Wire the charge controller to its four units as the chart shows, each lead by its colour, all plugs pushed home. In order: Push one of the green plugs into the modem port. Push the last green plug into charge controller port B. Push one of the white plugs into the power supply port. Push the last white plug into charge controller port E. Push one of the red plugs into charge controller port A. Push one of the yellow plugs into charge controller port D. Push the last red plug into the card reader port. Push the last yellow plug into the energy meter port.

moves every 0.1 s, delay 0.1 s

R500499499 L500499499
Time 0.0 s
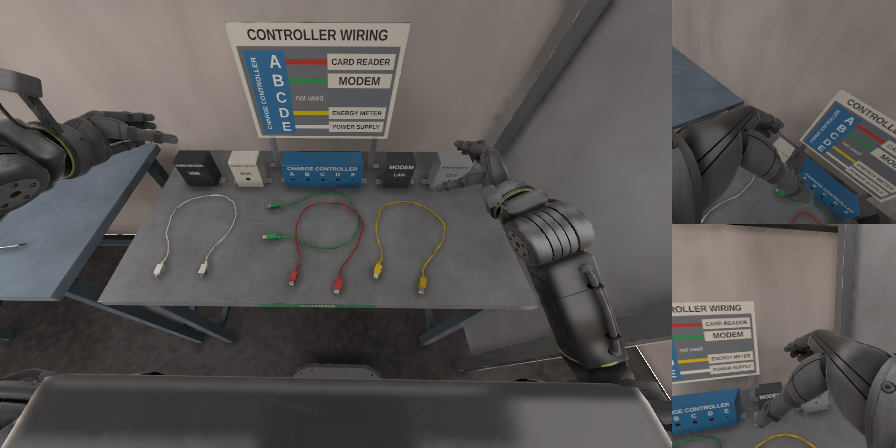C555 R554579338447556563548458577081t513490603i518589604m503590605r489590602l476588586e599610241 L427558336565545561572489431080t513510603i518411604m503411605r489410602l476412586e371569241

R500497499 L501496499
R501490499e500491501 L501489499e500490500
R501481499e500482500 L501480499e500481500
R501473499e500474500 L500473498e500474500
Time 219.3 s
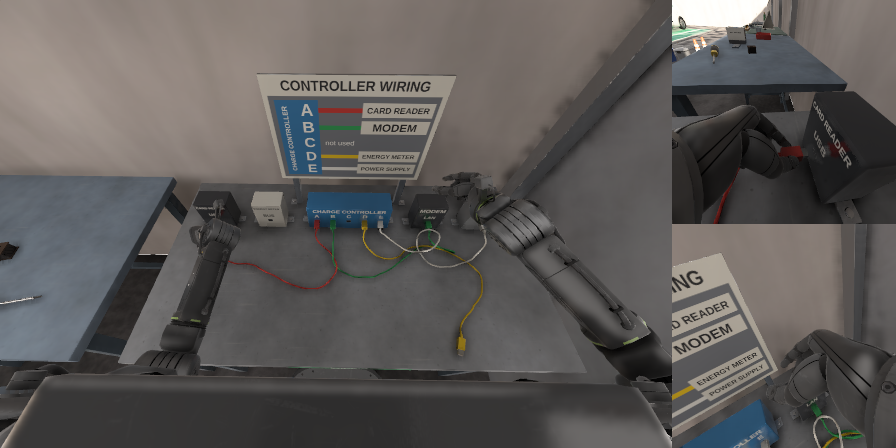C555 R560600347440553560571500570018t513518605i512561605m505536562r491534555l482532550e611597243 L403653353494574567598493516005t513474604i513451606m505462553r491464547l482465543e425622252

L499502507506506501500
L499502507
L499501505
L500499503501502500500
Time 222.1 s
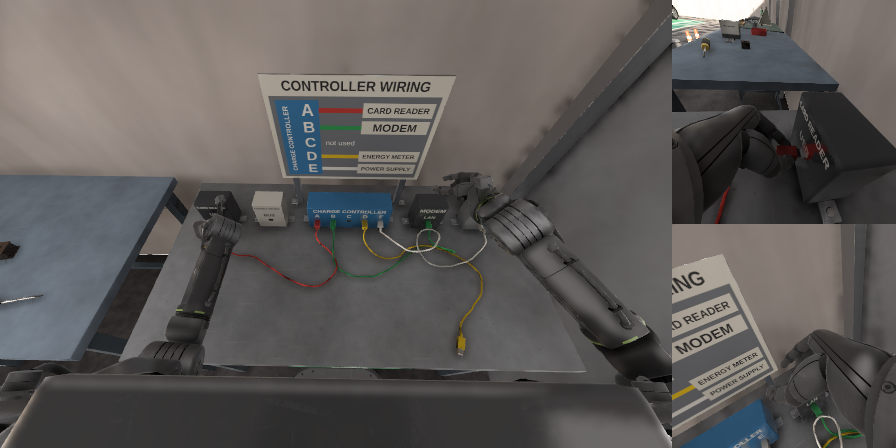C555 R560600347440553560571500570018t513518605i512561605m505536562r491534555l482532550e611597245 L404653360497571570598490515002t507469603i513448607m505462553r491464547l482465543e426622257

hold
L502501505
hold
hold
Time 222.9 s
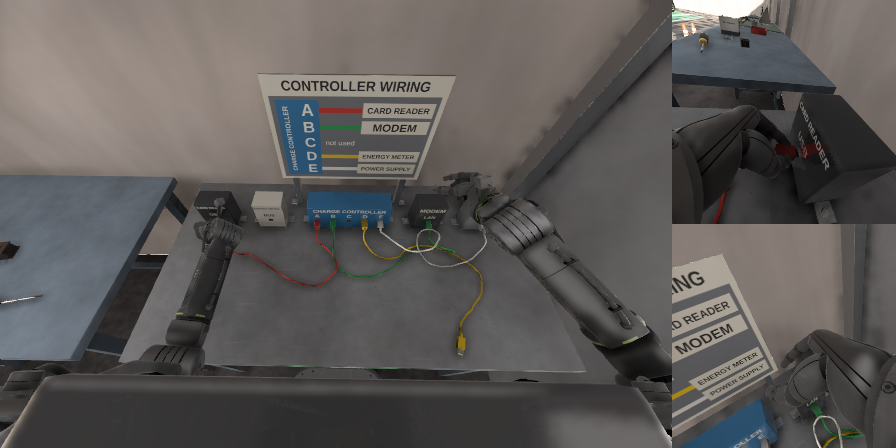C555 R560600347440553560571500570018t513518605i512561605m505536562r491534555l482532550e611597245 L404653360497562578598488513000t506467602i513446607m505462553r491464547l482465543e427623254

L504502505524501500500e505503487
L505502505523501500500
L504501506517501499500
L504501506
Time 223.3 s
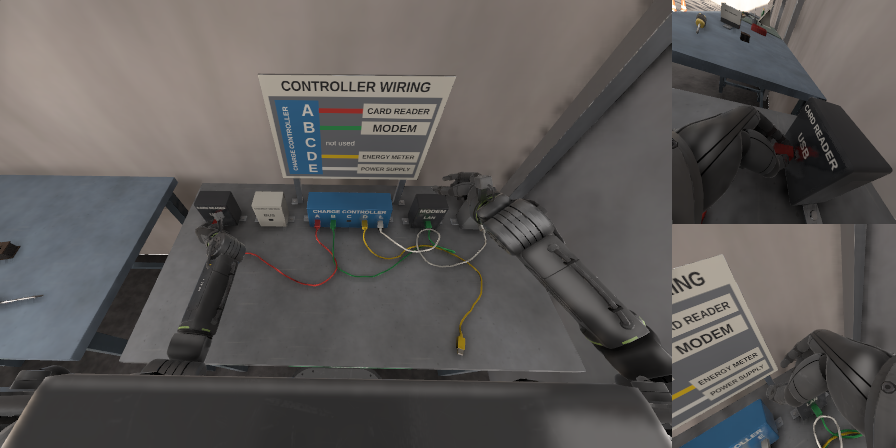C555 R560600347440553560571500570018t513518605i512561605m505536562r491534555l482532550e611598245 L405654360497543590598485510000t504465601i512445607m505462553r491464547l482465543e428624249

hold
L503499506503501500500
hold
hold
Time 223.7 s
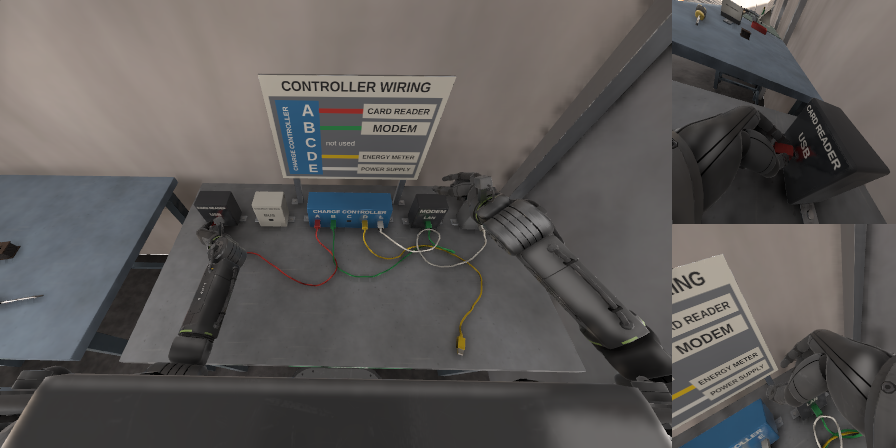C555 R560600347440553560571500570018t513518605i512561605m505536562r491534555l482532550e611598244 L405654360498540592598484509000t504465601i512444607m505462553r491464548l482465543e429624249

hold
L505497507
L506497509
L507496510
L506496511
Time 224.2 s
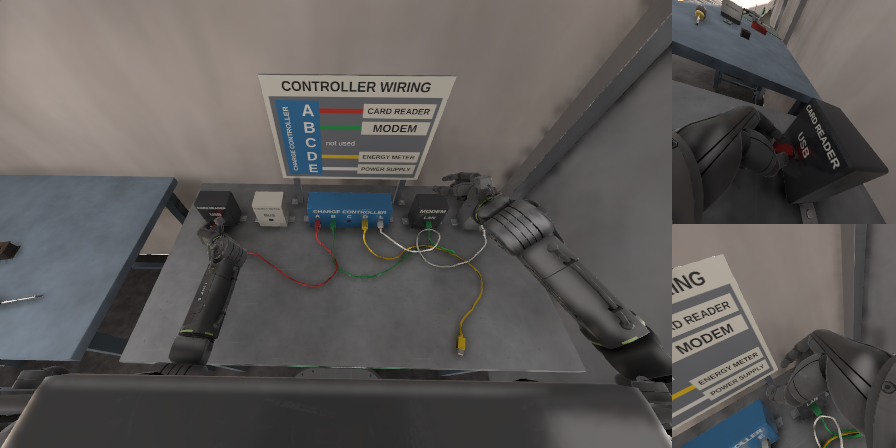C555 R560600347440553560571500570018t513518605i512561605m505536562r491534555l482532550e611598245 L405654360497540592598484510000t504463600i512443607m505462553r491464548l482465543e429624249

L506497511
hold
hold
hold
L506497511
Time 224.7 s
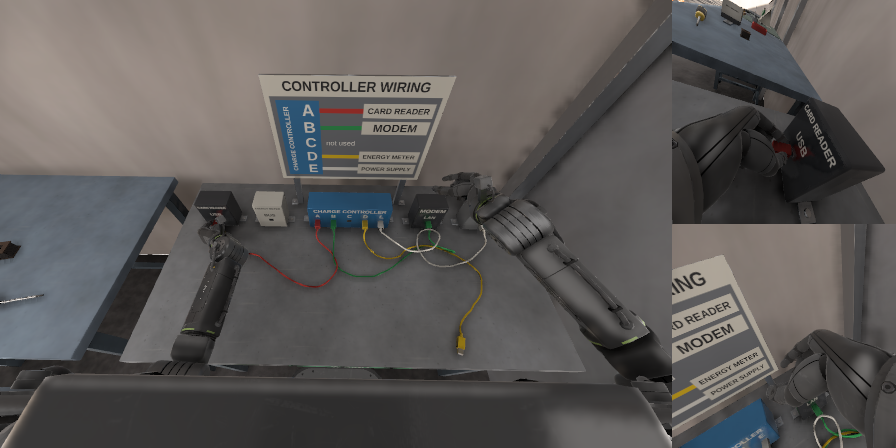C555 R560600347440553560571500570018t513518605i512561605m505536562r491534555l482532550e611598245 L406654361497540592598484510000t503462600i512442607m505462553r491464548l482465543e430624250

L507496512
L508496513
L507497513
L506497512t513477487i511550473
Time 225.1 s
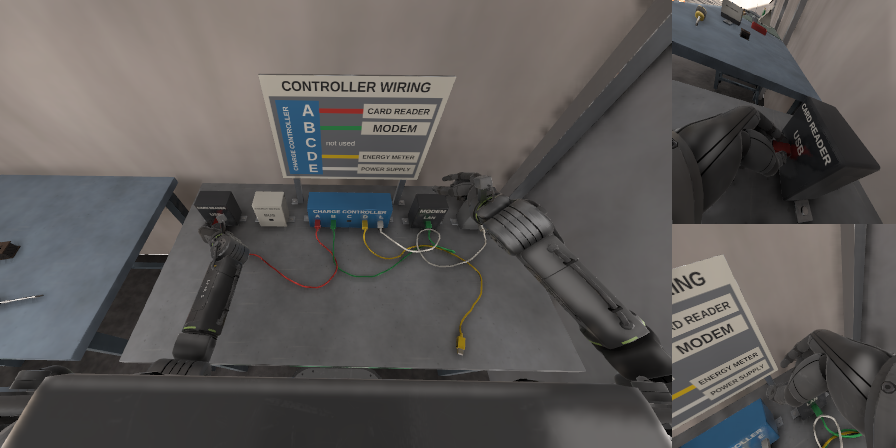C555 R560600347440553560571500570018t513518605i512561605m505536562r491534555l482532550e611598245 L407653362497540592598484510000t504461600i512440608m505462553r491464547l482465543e430624251

hold
hold
L506498511
L507498511
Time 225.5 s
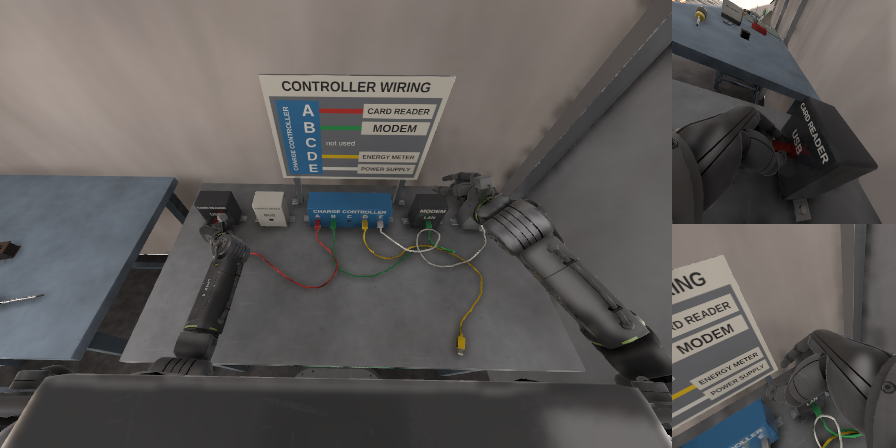C555 R560600347440553560571500570018t513518605i512561605m505536562r491534555l482532550e611598245 L407653362497540592598484511000t504461599i511440608m505462552r491464547l482465543e431624251

L507498512
L507498513
hold
hold
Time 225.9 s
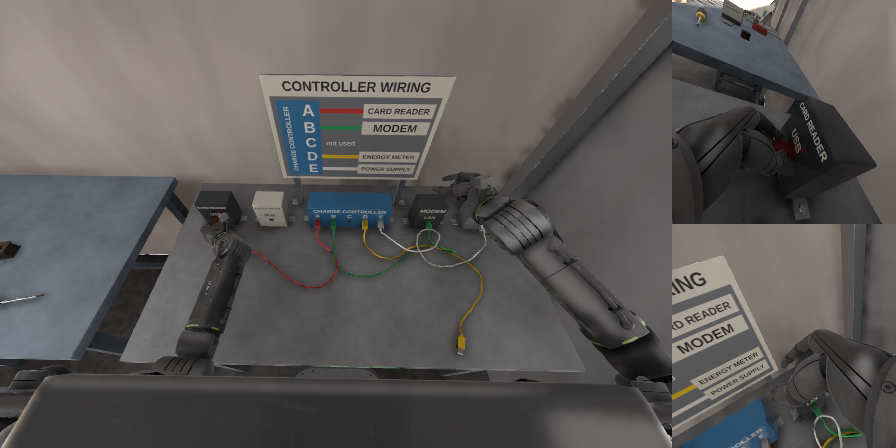C555 R560599347440553560571500570018t513518605i512561605m505536562r491534555l482532550e611598245 L407653362496540592598484511000t504460599i511438608m505462552r491464547l482465543e431624252

hold
L505498511t511484492i509547479
L504498508t510490496i508542485
L502497504t509494498i506537488
L501497501t509496499i506534490
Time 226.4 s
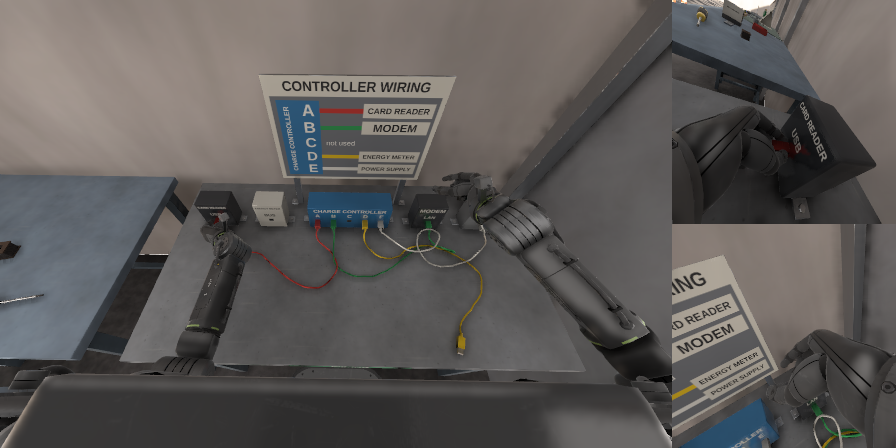C555 R560600347440553560571500570018t513518605i512561605m505536562r491534555l482532550e611598245 L407653362496540592598484511000t506461600i511439608m505462552r491464547l482465543e431625251

L502497500t507497499i505532491
L503497499t506497499i504529492
L503497500t503497500i504527493
Lt501500501
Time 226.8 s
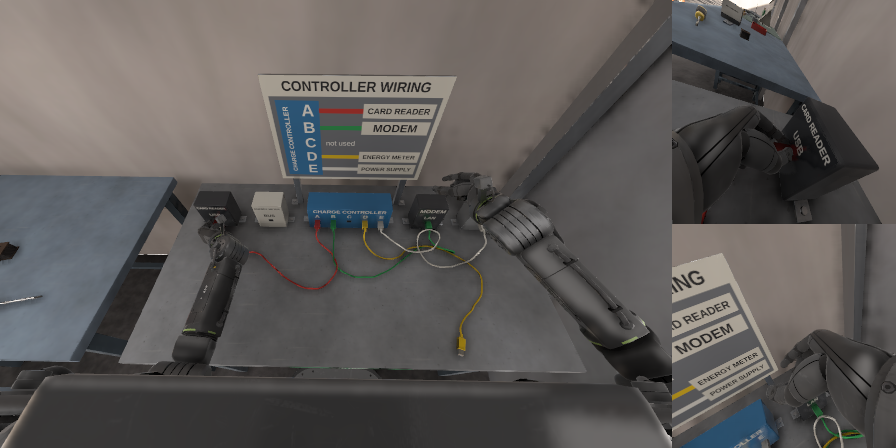C555 R560600347440553560571500570018t513518605i512561605m505536562r491534555l482532550e611597244 L406653360497539592598484510000t513462601i512442608m505462552r491464547l482465543e430625248

Lt501501501i504524494
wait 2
Lm500500501
L505497500t499502501i503521495r500500501l500500501
L505495499t499509502i502511497m500502503r500502502l500500502
L505491496t499516502i501501497m500501505r500501505l501502505
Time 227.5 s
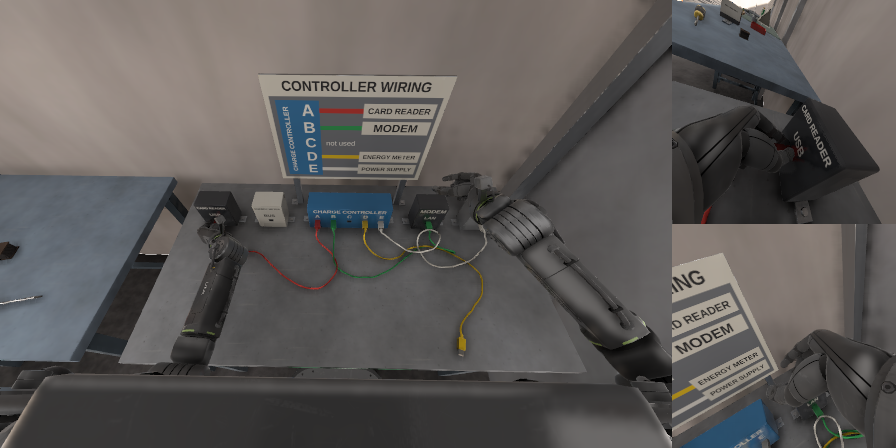C555 R560600347440553560571500570018t513518605i512561605m505536562r491534555l482532550e611597243 L406653360498539592598484509000t513463602i512442608m505463553r491464547l481465543e430624248

L503484492501500500500t500517502i501498498m500501508r500501507l501502506
L502476484t500513501i500497497r500501507l501502505e493501485
L499467477r500500504l500501504e489500478
L499463474t500503500i500498500m500500502r500500502l500500501e488499475
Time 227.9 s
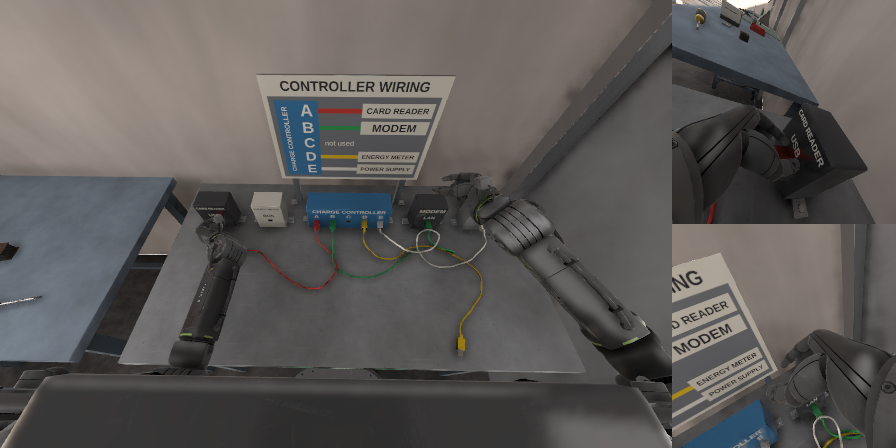C555 R560600347440553560571500570018t513518605i512561605m505536562r491534555l482532550e610597243 L406647357498539592598484509016t513481605i513441605m505464561r492466555l482467549e427625243

L499465475m500499501e490498477
L501473481
L501484488
hold
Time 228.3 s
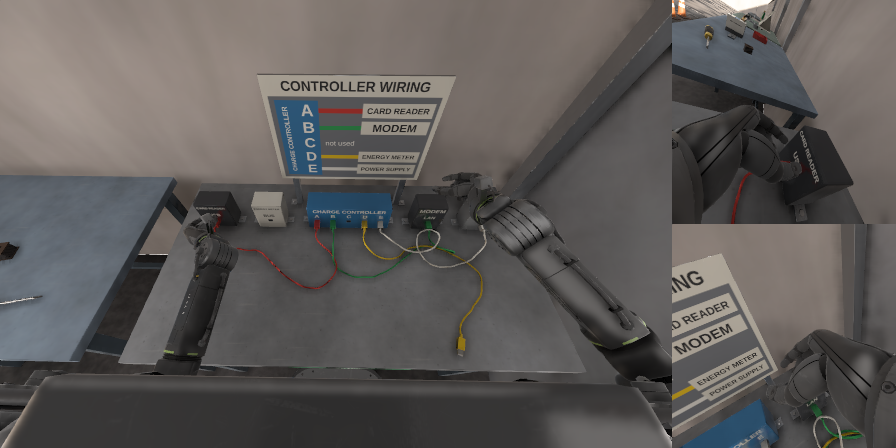C555 R560600347440553560571500570018t513518605i512561605m505536562r491534555l482532550e611597244 L407637350498539592598484509018t513482605i513439606m505463562r492466555l482467550e425624237

hold
hold
hold
Re493509499 L500499499500501500500
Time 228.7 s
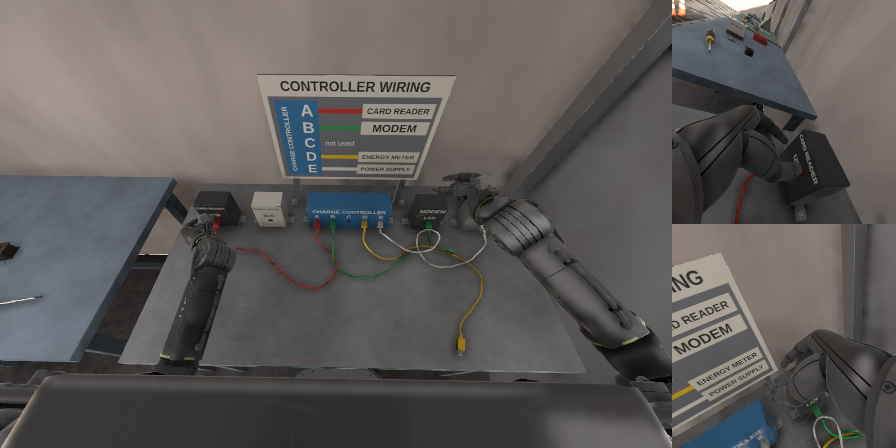C555 R560600347440553560571500570018t513518605i512561605m505536562r491534555l482532550e611597243 L407636349498539592598484509018t513482605i513439606m505463562r492466556l482467550e425624237

Re480524496
Re465538494
Re454545495
Re446545496 L499500499
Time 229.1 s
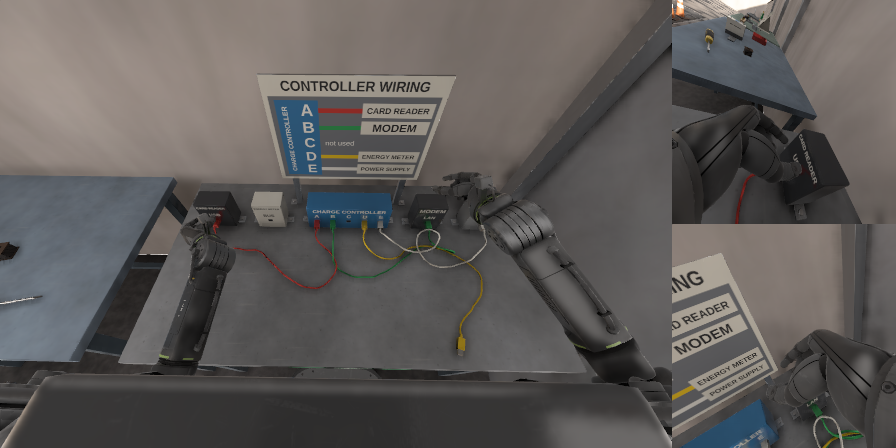C555 R560600347440553560571500571018t513518605i512561605m505536562r491534555l482532550e602607242 L407636349498539592598484508018t513482605i513439606m505463562r492466556l482467550e425624237

Re440543499
Re435538502
Re431533505
Re430527508
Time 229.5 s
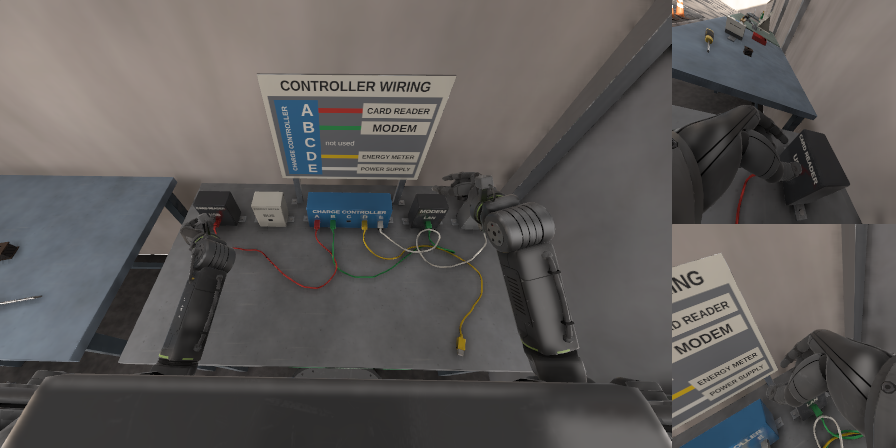C555 R560600347440553560571500571018t513518605i512561605m505536562r491534555l482532550e582620242 L407636349498539592598484508018t513482605i513439606m505463562r492466556l482467550e425624237

Re444518508
hold
hold
hold
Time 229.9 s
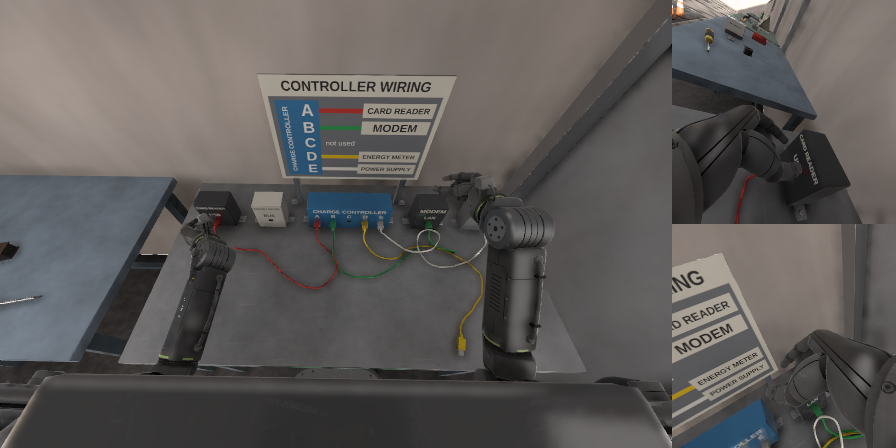C555 R560600347440553560571500571018t513518605i512561605m505536562r491534555l482532550e569624244 L407636349498539592598484508018t513482605i513439606m505463562r492466556l482467550e425624236

hold
hold
hold
B500496500
B500485500
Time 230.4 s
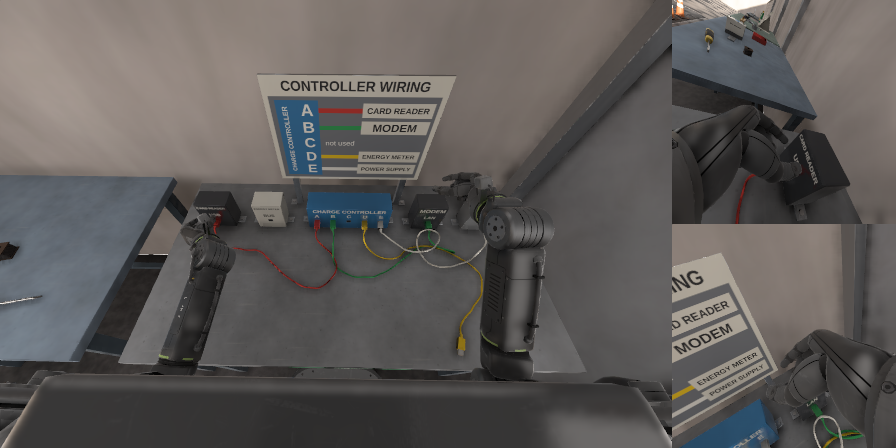C555 R560600347440553560571500570018t513518605i512561605m505536562r491534555l482532550e569624244 L407636349498539592598484508018t513482605i513439606m505463562r492466556l482467550e425624236

B500471500
B500458500
B500449501
B499443501
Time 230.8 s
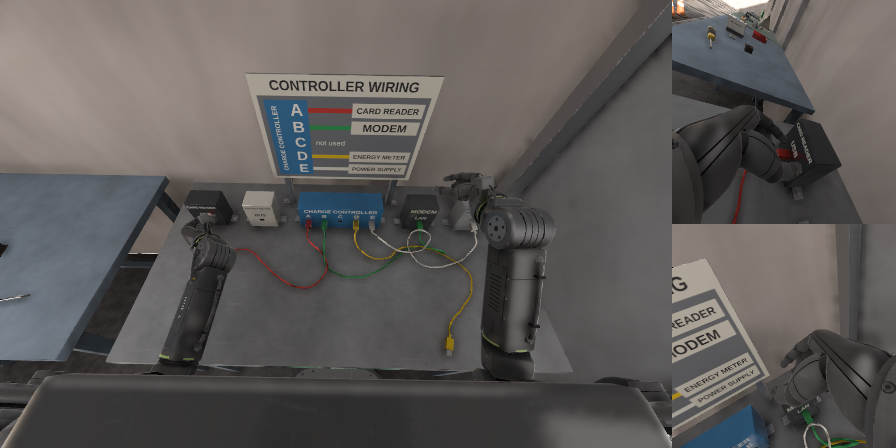C555 R561600347440553560571500570018t513518605i512561605m505536562r491534555l482532550e573624244 L408636349499539592598484508018t513482605i513439606m505463562r492466556l482467550e430624236

B499442500
B500445500
B500452501
B500462501
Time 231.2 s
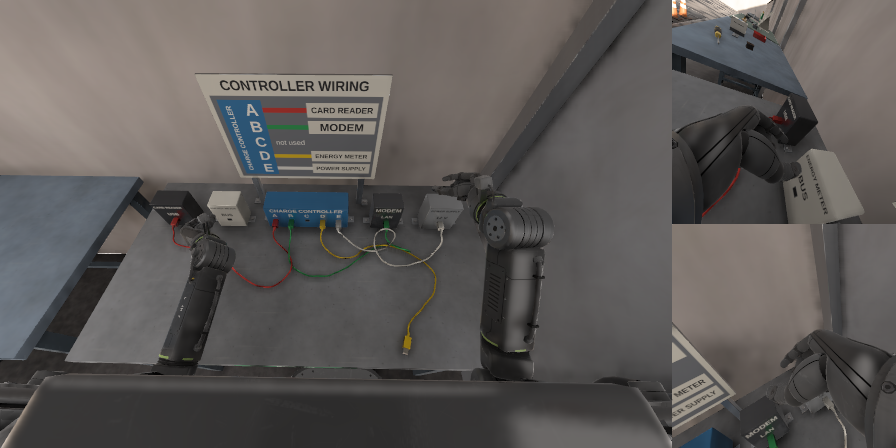C555 R560600347440553560571500570018t513518605i512561605m505536562r491534555l482532550e570624244 L406636349498539592598484508018t513482605i513439606m505463562r492466556l482467550e426624237

B500475500
B500489500
hold
hold
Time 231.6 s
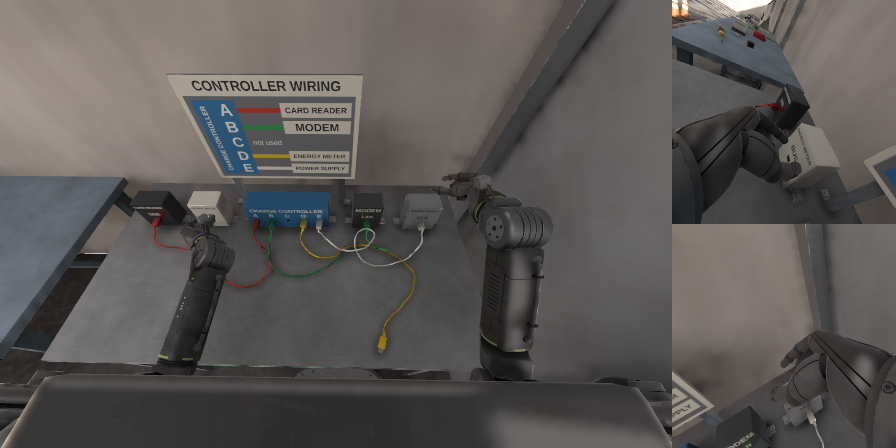C555 R559600347440553560571501571018t513518605i512561605m505536562r491534555l482532550e566624244 L406636349498539592598484508018t513482605i513439606m505463562r492466556l482467550e423624236

hold
hold
hold
hold
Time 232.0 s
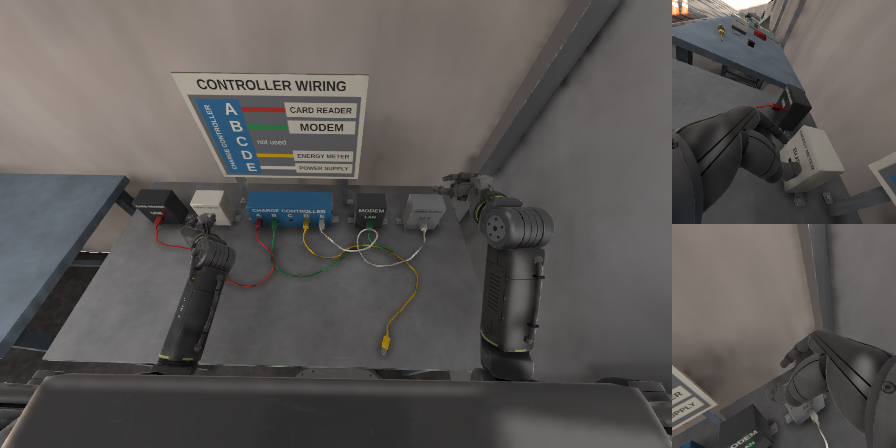C555 R560600347440553560571500570018t513518605i512561605m505536562r491534555l482532550e569624244 L407636349498539592598484508018t513482605i513439606m505463562r492466556l482467550e425624236

hold
hold
L504500496500504501500
L511500493499509503500
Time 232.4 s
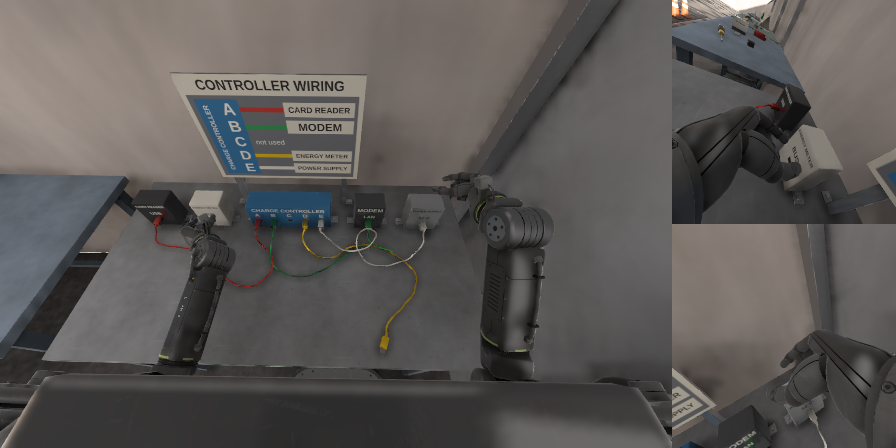C555 R560600347440553560571500570018t513518605i512561605m505536562r491534555l482532550e569624244 L407636349499539592598484508018t513482605i513439606m505463562r492466556l482467550e425624236

L518500489498515504500
L523501487497520506500
L526501485497523506500
L528501484497524507500e468485479
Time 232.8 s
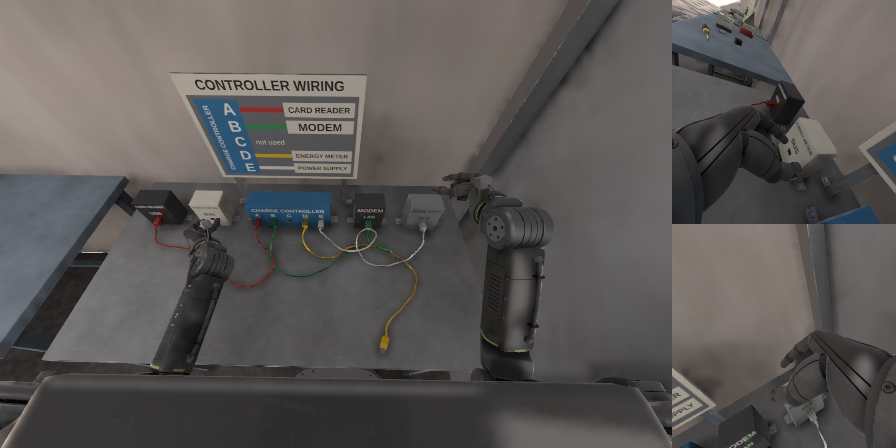C555 R560600347440553560571500570018t513518605i512561605m505536562r491534555l482532550e568624244 L413636346512541590599489492018t513482605i513439606m505463562r492466556l482467550e419622230

L529501484497525506500
L529501484496525507500
L529501484496525507500
L529501485497525507500
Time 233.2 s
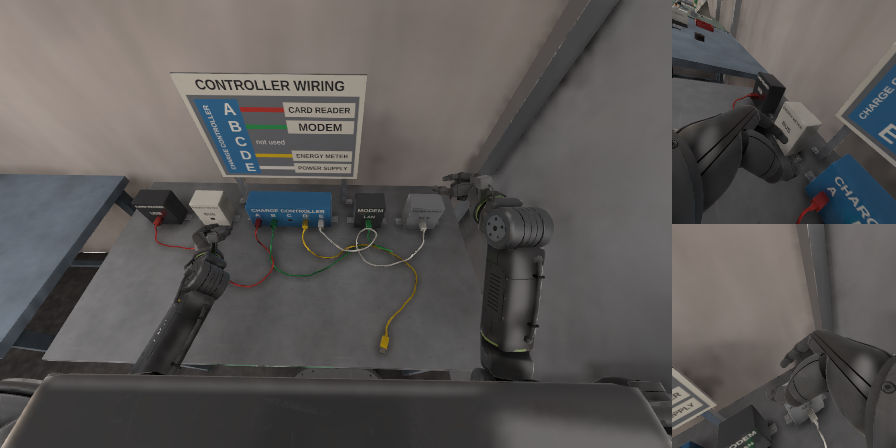C555 R560600347440553560571500570018t513518605i512561605m505536562r491534555l482532550e569624244 L423637341532546583594496466018t513482605i513439606m505463562r492466556l482467550e408616224

L529501485497525506500
L529501485497525506500e465475501
L529501485496525507500
L529501485496525507500
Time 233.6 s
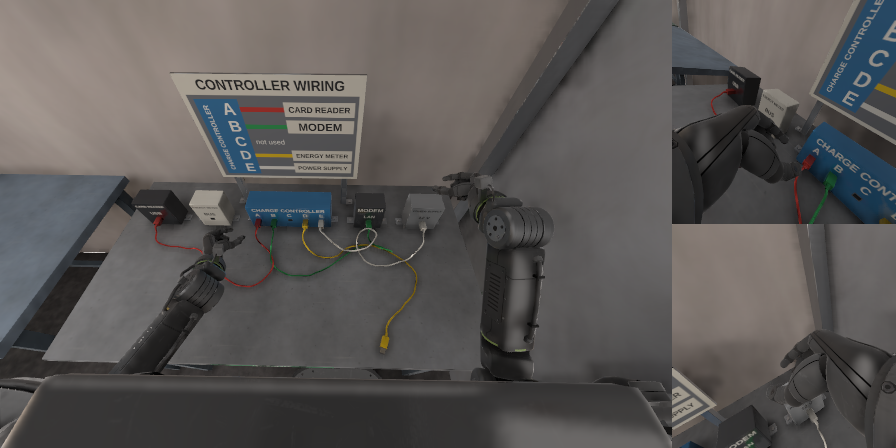C555 R560600347440553560571500570018t513518605i512561605m505536562r491534555l482532550e569624244 L433638336549552570581501442018t513482605i513439606m505463562r492466556l482467550e398609224

L529501485496525507500
L529501485497525506500
L529501485497525506500
L530501486497525507500
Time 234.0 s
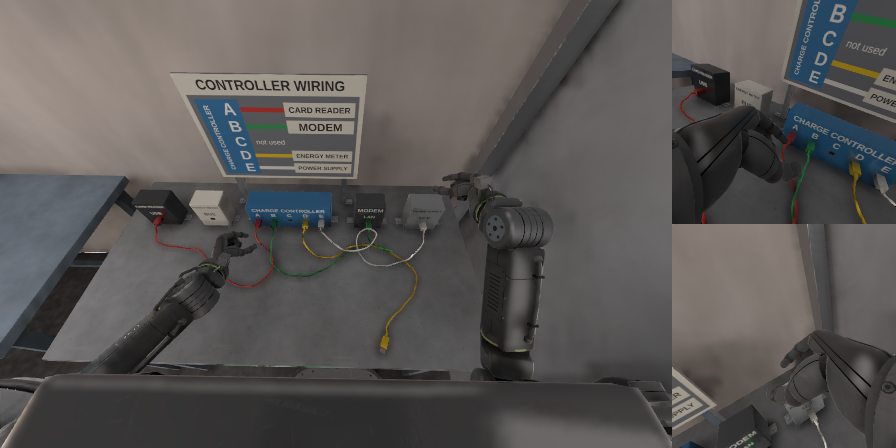C555 R560600347440553560571500570018t513518605i512561605m505536562r491534555l482532550e569624244 L443639331562559552562504422018t513482605i513439606m505463562r492466556l482467550e389602228

L530500486496525507500
L530500486496525507500
L530500486496525507500
L530500486497525507500
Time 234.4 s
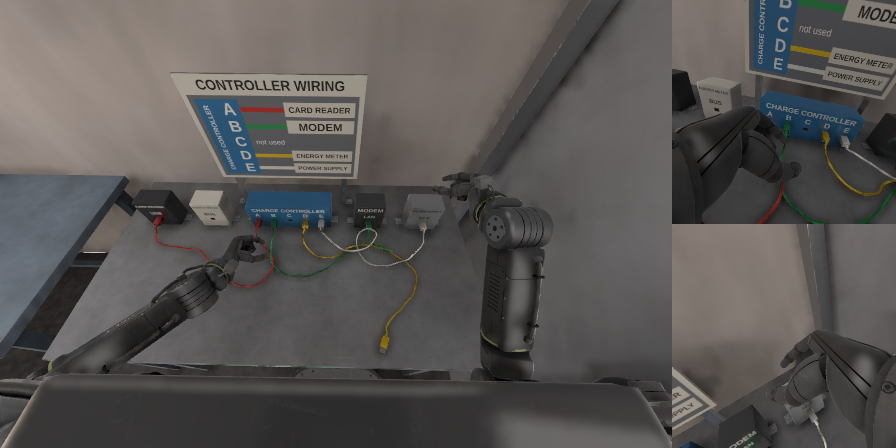C555 R560600347440553560571500570018t513518605i512561605m505536562r491534555l482532550e569624244 L453639326569565531538504408018t513482605i513439606m505463562r492466556l482467550e383594237

L530500486497524507500
L530501486497524507500
L530501486496525507500
L530501487496525507500
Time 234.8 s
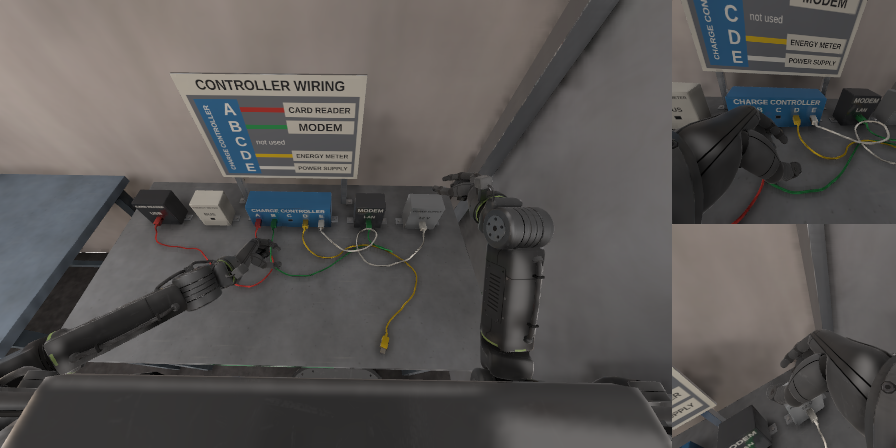C555 R560600347440553560571500570018t513518605i512561605m505536562r491534555l482532550e569624244 L463640320569572510512503401018t513482605i513439606m505463562r492466556l482467550e380589247

L530500487497525505500
L531500487499526503500
L532500486500526501500
L533501486500526500500e508487542
